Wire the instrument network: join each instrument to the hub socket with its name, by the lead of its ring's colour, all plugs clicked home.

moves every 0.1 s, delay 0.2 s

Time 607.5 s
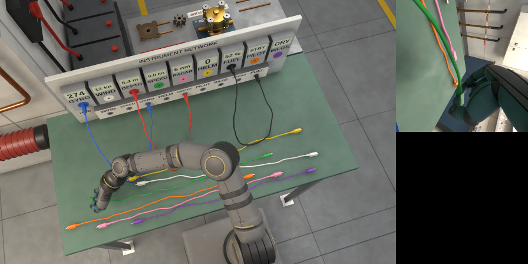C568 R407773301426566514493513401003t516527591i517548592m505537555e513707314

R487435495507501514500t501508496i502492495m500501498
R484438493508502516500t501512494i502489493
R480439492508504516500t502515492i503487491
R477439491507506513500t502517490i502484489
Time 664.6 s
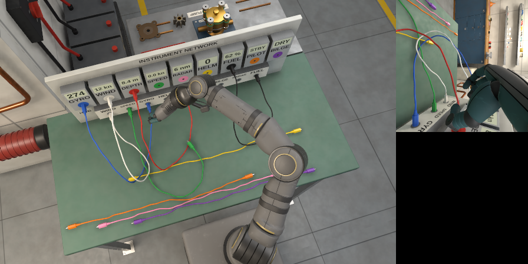C568 R467741365459581542429501430021t514516591i513563592m505536562e556700311

R550548476508504501500
R541556479508507501500
R530562483507509501500
R519567488506510501500
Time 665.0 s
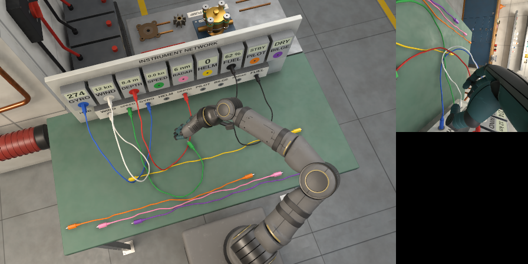C568 R486754357458576551428507431021t514516591i513563592m505536562e574701300

R510564493505510501500
R504555497504509501500
R500542499503507501500
R499529500
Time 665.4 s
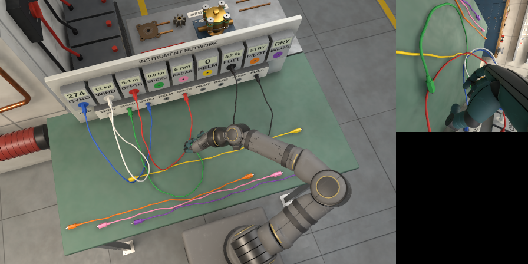C568 R492775354464571560421510440021t514516591i513563592m505536562e583706295

R499518501501503500500
hold
hold
hold
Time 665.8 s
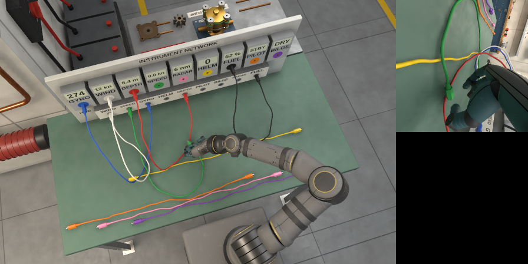C568 R492784354466569564418511445021t514516591i513563592m505536562e583711298

hold
R496504502500498500500t501505500i501495500
R493507503501497500500
R492511504501496500500i501495500
R493512504500496500500i501495500
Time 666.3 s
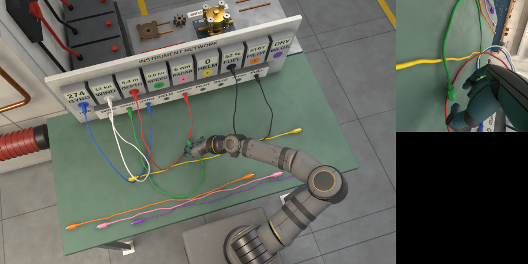C568 R492785354466569564418511444018t514518591i514561592m505536562e583711298

R495513503t500502500i501495500
R497512502500497500500i500495500
R499509501t500503500i500495500
R500507500t500503500i500495500
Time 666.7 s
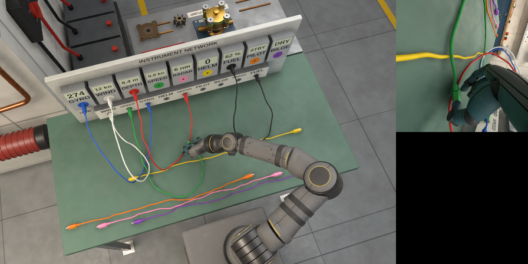C568 R489789355463569562420511441011t515522591i515554592m505536562e582714302

Rt500504500i500495500
hold
Rt500503498i501495498
Rt502513493i503487492m500500498
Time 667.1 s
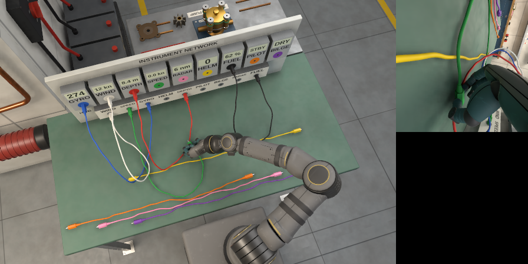C568 R489791355463569562421511440006t515525591i515550592m505536562e582716303

Rt503521488i505480486m500500497
Rt503523486i505479484
R500499500t502520489i504482488m500500497
R500496500499500499500t501516491i503485491m500500497
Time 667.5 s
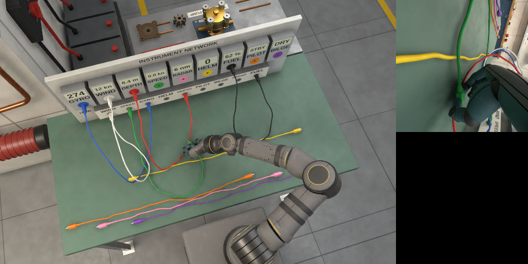C568 R489791355463569562421512440004t515526591i515547591m505536560e582716303

R501487500497499498500t500513494i502488494
R501476500494499497500t500511494i502489494m500500497
R501461501491500496500t500510495i501491495
R500446502488501494500t500508496i500492496m500500497
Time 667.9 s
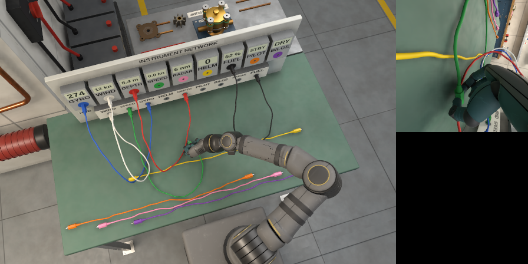C568 R489788355463570561421511439003t515526591i516547592m506536557e581715303

R497435505487502493500t500507496i501493496
R492429508487504492500t500508496
R484430511490507492500m500501499
R476432515493510493500t501509496i502492495m500501499
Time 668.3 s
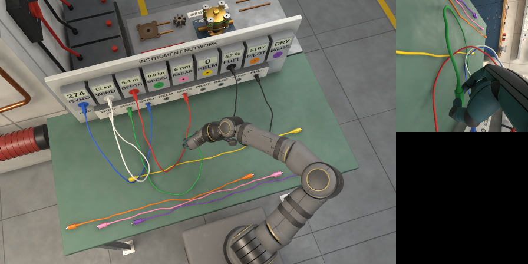C568 R490771356469580551421509439004t515526591i515547592m506536554e577704299

R467439519498513494500t501510496i502491495
R459448524502516495500t501511495i502490494
R453463530506518497500
R449480536509518499500
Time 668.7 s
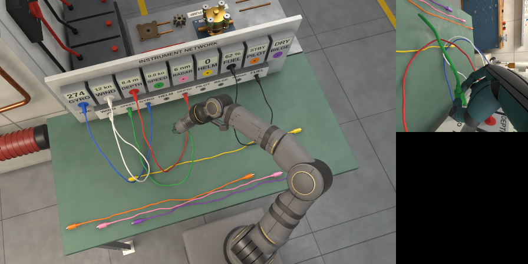C568 R482749361482586548415512448004t515526591i517547592m506537553e565691298

R456498539509516500500
R469515538508512501500
R483523532506508501500
R494523523504505501500
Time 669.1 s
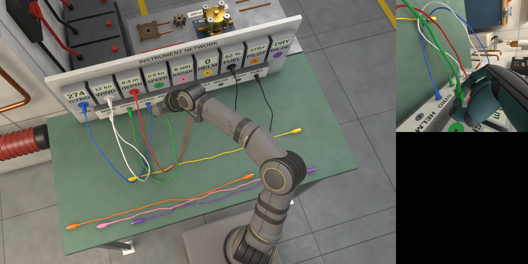C568 R467742373494582557407517467004t515526591i516547592m506537553e548687301

R499517514
hold
Rt501508496i501492496
Rt500506497i500495497
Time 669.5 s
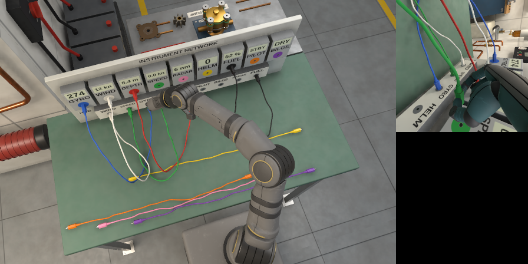C568 R464748380497580561405517473004t515526591i516547592m506537553e543690306

hold
hold
R502500505502499500500i501494497
R504499510504497501500t501507497
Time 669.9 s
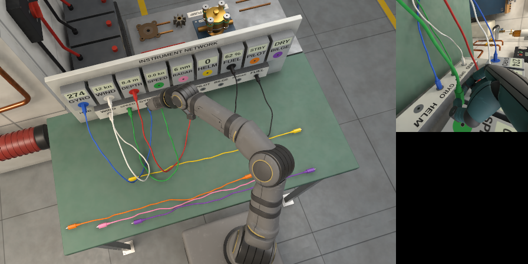C568 R464748381497579561405517473004t515526591i516547592m506537553e543690306

R504499516505495502500
R504499518505494502500
R502500517505495502500
R501500514504496501500
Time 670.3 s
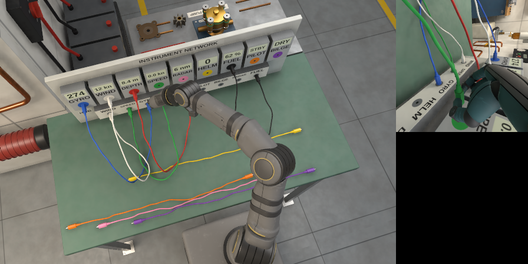C568 R465748384494577564406517470004t515526591i516547592m506537553e544692307

R500501509
hold
hold
hold
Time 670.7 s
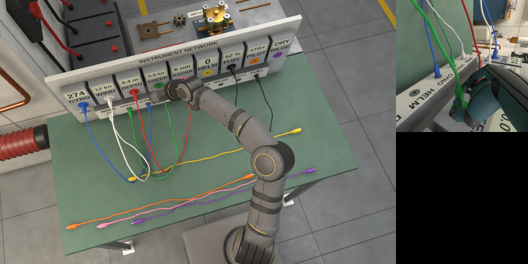C568 R465747389490574566407517467004t515526591i516547592m506537553e545695311

R500500501
R499500502
R499500504
R498500505
R499500506
R499501504
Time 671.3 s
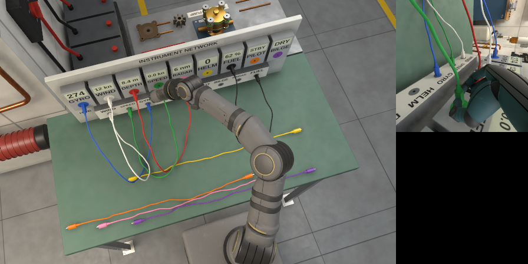C568 R465747389490574567407518467004t515526591i516547592m506537553e544696311

R500501503
Rt500508497i501492496
Rt500510496i501491495
Rt501512495i502489494
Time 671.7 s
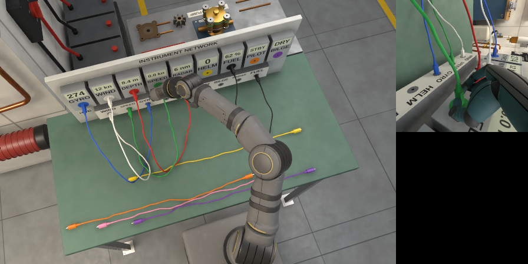C568 R464747390490574567407517467004t515526591i516547592m506537553e543697312

R500501502t501513494i503488493
Rt501514493i503487492
R501501503t501521488i504482486
R501501505t502526482i506477480
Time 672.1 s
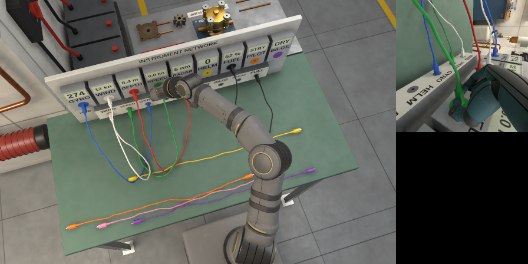C568 R464747391490574567407517467004t516526591i515547592m506537553e543697312

R501501507t502527481
R499501509i506476479
R499501510
R500501511
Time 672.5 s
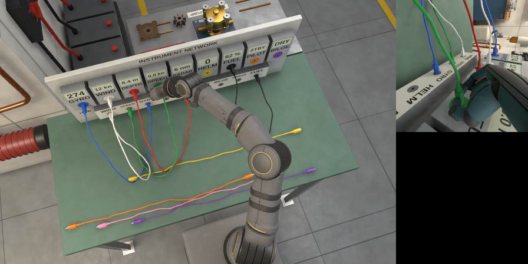C568 R464747391490574566407517467004t516526591i516547592m506537553e543697312

R501501512
R502501511
R502501511
hold
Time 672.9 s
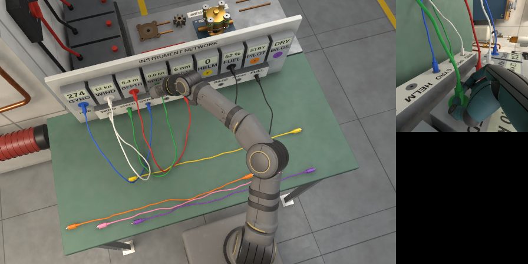C568 R464747392490574566407517466003t517527591i516547592m506537553e542699313

hold
hold
R502501507t500521487i504480486
R503501505t500508496i501492496
R504501503t500499500i500500501
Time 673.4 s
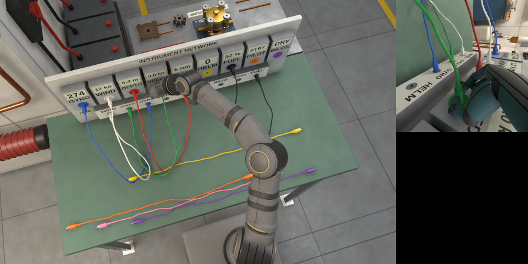C568 R464747393490574566408518466003t518527591i516547592m506537553e542699314

R504501502t500498500i500501500
Rt499497500i500501499
R502500500t500496500i500501499
R501497500t499495500i500505499m500500501
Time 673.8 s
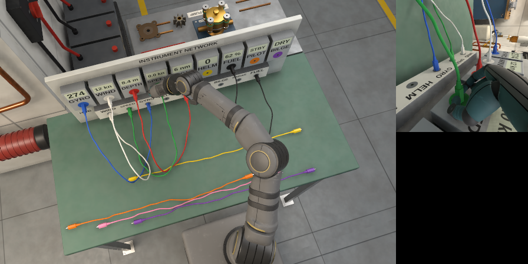C568 R464747393490574567407517467005t518526591i515550593m506537553e542698313

R501493499t498494500i499509499m500499505
R499486497t497497500i499509499m500498506
R498482495t497499500i499504500m500499506
R497480495m500500505
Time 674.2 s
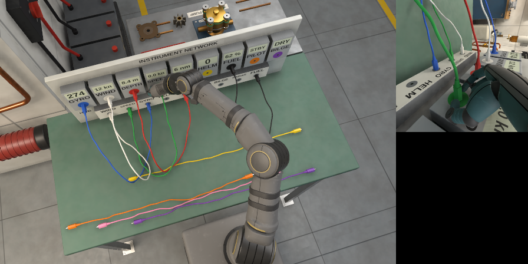C568 R465745393490574567407518467014t517521591i515557592m506537556e542698313

R498483496i500498500
R499489498
R500495499
Rm500500501
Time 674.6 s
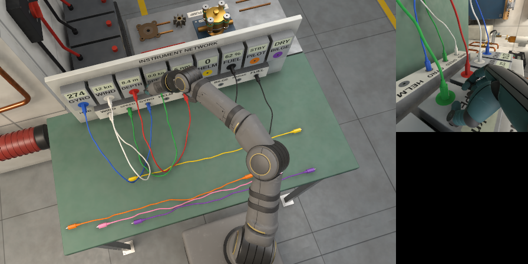C568 R464739391490574567407517467015t515520591i514559592m506536561e542696311

Rt500501500
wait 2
R502498498503502501500t499495500i499505500
R507496495505505501500
R519493493508509502500
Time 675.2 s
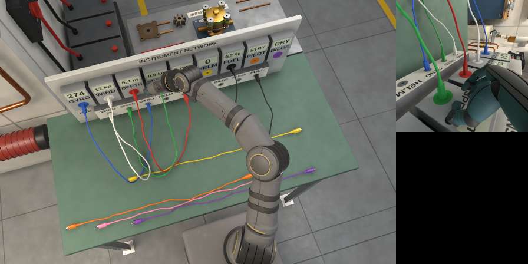C568 R464738391490574567407517467014t515521591i514558592m506536562e542695311

R532493491509513503500
R548495491510515504500
R559497491509515504500
R566500492507515504500
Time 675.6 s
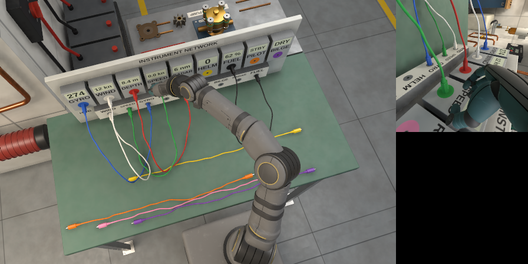C568 R471735389496567574404517479021t514516591i513563592m506536562e546689304

R568502493506515504500
R568503493505515504500
R569504493504514504500
R569505493503514503500
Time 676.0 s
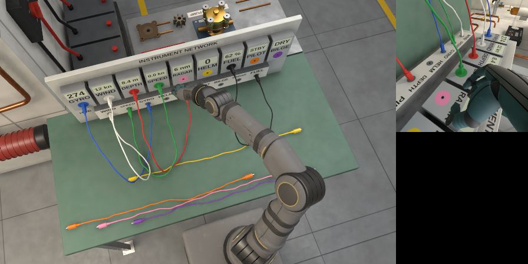C568 R492735387506560579401514497021t514516591i513563592m506536562e555682290

R570506492502514503500
R569507492502515503500
R569508491501515504500
R568510490501515504500
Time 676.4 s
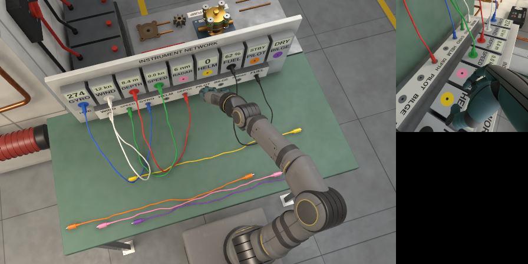C568 R515736384517558580401509514021t514516591i513563592m506536562e565681279

R567511489500515503500
R567513489499516503500
R566515488499517503500
R565519487498518503500
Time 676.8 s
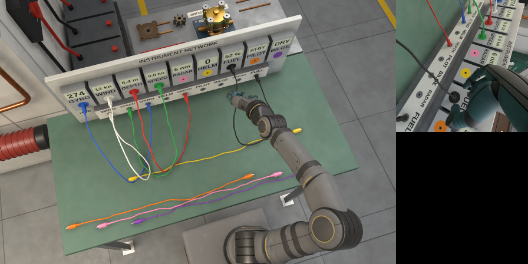C568 R539739380528558577405505531021t514516591i513563592m506536562e572683268

R563521487498518503500
R560525486497519502500
R558528486497520502500
R554534486496520502500
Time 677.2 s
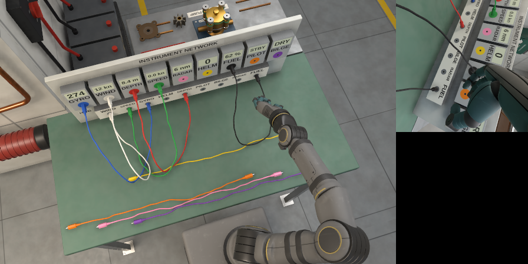C568 R561745376540561569413502549021t514516591i513563592m506536562e575684261

R550539486495521502500
R543545488494521501500
R537549490494522501500e487494531
R530553493494521500500e488498541
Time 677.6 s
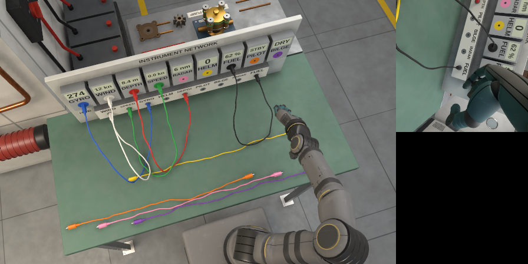C568 R579756370553565555426503568021t514516591i513563592m506536562e574684261

R524555495494520499500e492504545
R516550498494518499500e494508544
R510543500495514499500e497510539
R505532501496510499500e499510529
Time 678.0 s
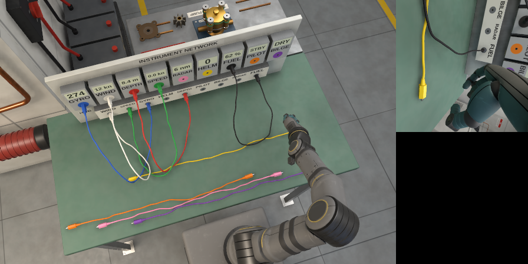C568 R589774368563568537444507583021t514516591i513563592m506536562e571683272

R502522501497506499500
R500513501
hold
R500503500500501500500
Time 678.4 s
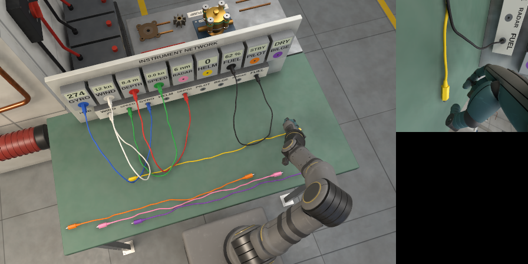C568 R592784367567569526454511588021t514516591i513563592m506536562e571686283

R500501500
hold
hold
R502504502t501505500i501495500
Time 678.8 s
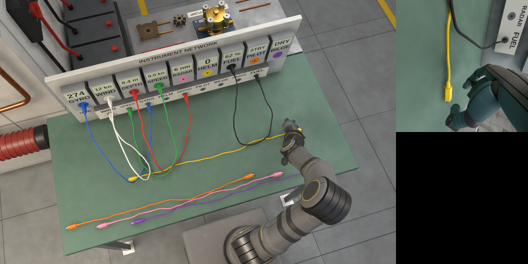C568 R592785367568569525455511589021t514516591i513563592m506536562e571687284

R504509504
R505513505i501495500
R504515505i501495500
R502515503t500502500i501495500
R501514502i500495500
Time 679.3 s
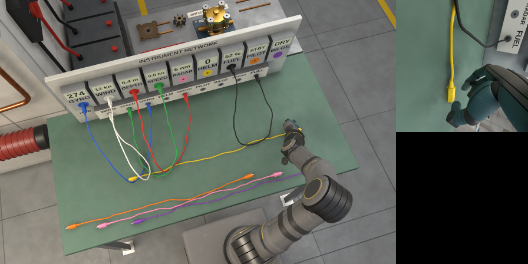C568 R593787368568569525455511589014t515520591i514558592m506536562e572688285

R501510501t500503500i500495500
R500508501t500503500i500495500
R500505500t500504500i500495500
R500503500
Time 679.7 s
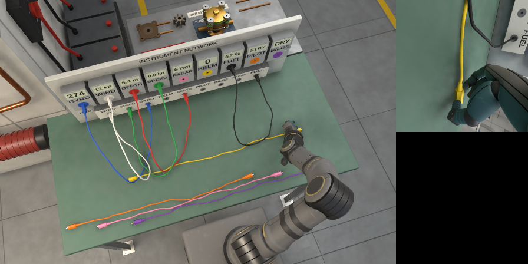C568 R593791369568569525455511589009t515523591i515552592m506536562e575692288

Rt500503498i501496498
Rt502513492i503487491m500500498
Rt503522486i505480484m500500497
Rt503522486
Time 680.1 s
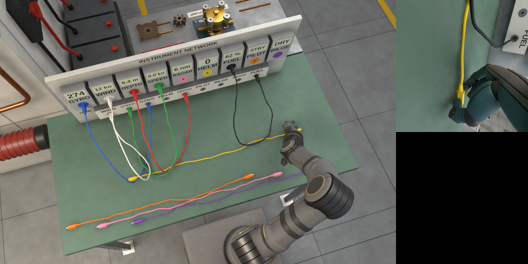C568 R593792369568569525455511589005t514525591i515549591m506536562e575692288

R500501500t503524485i505480485m500500497
R499498500m500500497
R499491500t503523484
R499480500500499500500t503522484i505481485m500500497
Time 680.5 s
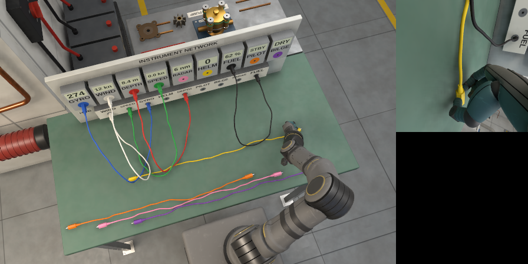C568 R593792369568569525455511589003t515526591i516548590m506536559e575692288

R500466499499498501500t502518487i504484489
R501451500499497501500t500514490i503487492m500500497
R503439501498496502500t498510493i502491495
R506433503498494503500t498505496i501495498m500500498
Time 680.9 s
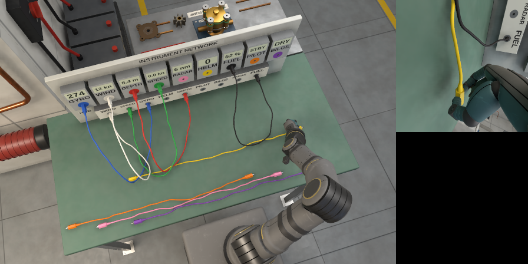C568 R593784369567570526454512588003t517526591i516548591m506536556e572688285

R511432505497492504500t498507495i501494497m500500498
R520434508496488504500t499508495i501492496m500501498e500493473
R527436509497485502500t500510494i502490494m500501499e511501479
R532438509499483499500t501515492i502486491m500501500e517505483
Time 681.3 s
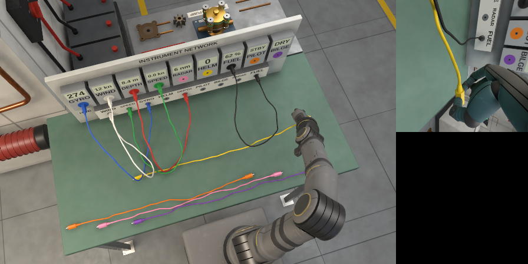C568 R595762370562573529447512584003t515527590i516548591m506536553e563679275

R534440507502484495500t502518489i501483487e516506487
R533440506505487490500t504520488i499483487
R531440506507491486500t505519488i501482486
R528439505507495484500t505522487i503479485
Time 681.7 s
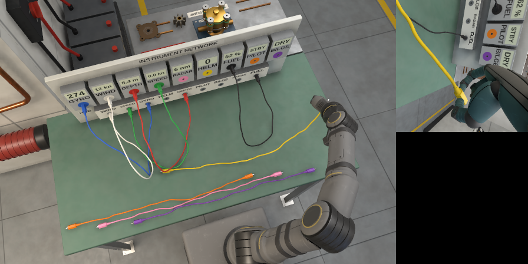C568 R606741373558572539433514573003t512527590i517548591m506537553e567680269

R526438505507497484500t505520488i504481487
R523439506507499484500t504518489i503482488
R521443505507500485500t504516491i503484490
R517453505506501487500t503513493i503487492
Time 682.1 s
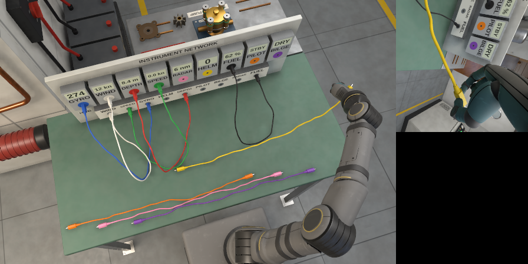C568 R615720375566557548431520570003t514527591i516548592m506537553e567680267

R508466503504500492500t502511494i502490494
R493484501502497498500t501509495i502491495
R476498498499494505500t501508496i502493496
R459509495498490511500t501505498i500495498
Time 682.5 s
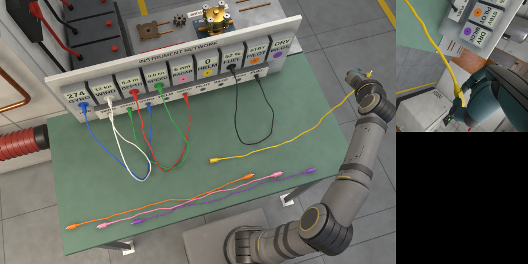C568 R620704377573545551434525571004t515526591i516547592m506537553e565679268

R447513493497488515500
R439515492497486516500t501506497i500494497
R435515492497486516500t501509496i500493496
R434515493498485516500t501510496i501492495
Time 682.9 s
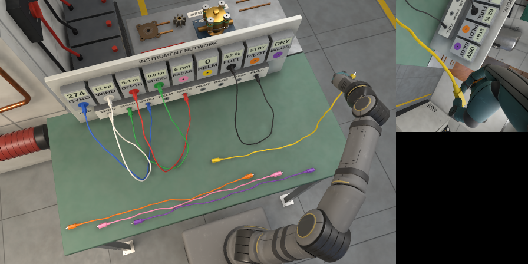C568 R607706375561554558425518563004t515526591i516547592m506537553e563677265

R433515493498485515500t501511495i501491494
R433515493498485514500t501513494i502489493
R432515493499486513500t502514493i503488493
R432516494499486513500
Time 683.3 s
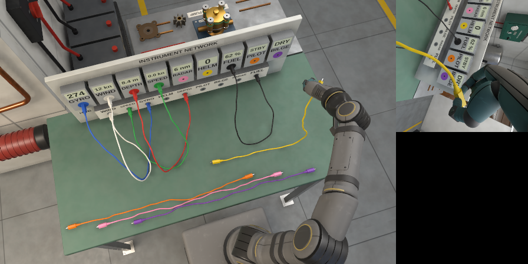C568 R584711373541564565413505549004t515526591i515547592m506537553e560676259

R432516494499486512500i502488492
R432517494499485511500e512506495
R432518494500485510500t501512494i502489493e512506499
R432518494500486509500
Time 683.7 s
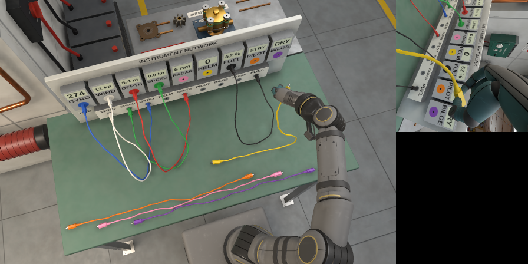C568 R561716371521570569407493535004t516526591i515547592m506537553e562677255

R432519495500486508500t500510495i501492495
R433520495500486507500t500506497i499495497
R433522496500486506500e515507519
R433524496501486505500t501508497i501493496e513507525
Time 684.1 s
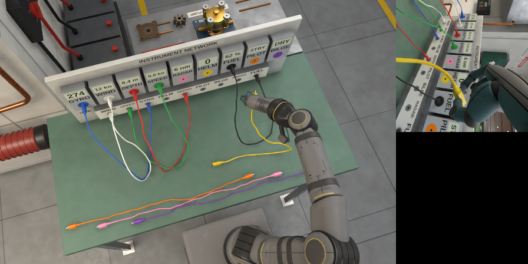C568 R537722369502571571403483519004t515526591i516547592m506537553e566679256

R433525497501487504500t502509496
R434527498501487503500i502492495
R435528498500488502500t502511495i502491494
R436531499500488501500t501512494i502489493
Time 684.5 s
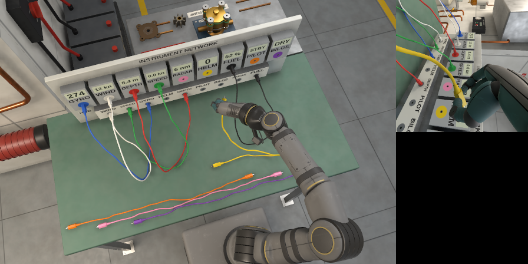C568 R514729368487570571403478504004t515526591i515547592m506537553e571682263

R437534501500489500500t502514493i502488492
R439537504500489499500t502516492i502486491
R441541506500490498500t502516491i502485490
R445545510500490498500
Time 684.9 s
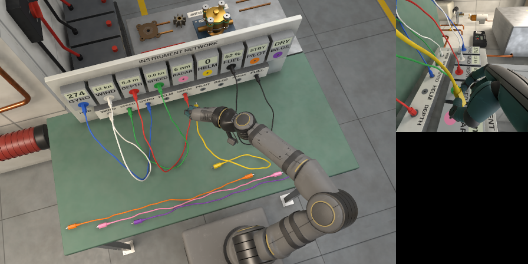C568 R493740368477569568403477491004t515526591i516547592m506537553e573686279

R454543510500492498500i503486491
R471531508500495498500t502516492i503486491
hold
Rt501515492
